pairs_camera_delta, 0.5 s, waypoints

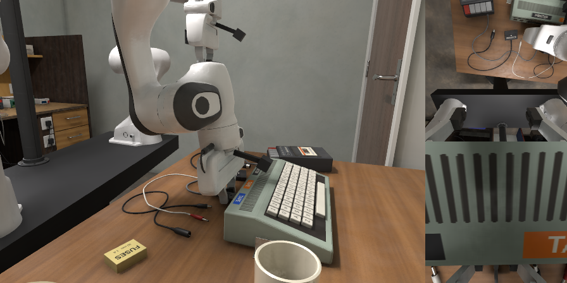R 34 116 634, 16 97 18, -37 23 -90, 31. L -20 -222 779, -1 97 25, -23 24 -94, 80. Camera 1046, 1 -97 -25

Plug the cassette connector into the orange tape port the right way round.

R: position x=-11 y=-15 z=-33 rotation rx=+0.2 ry=-0.9 rz=+0.0 grip=-31
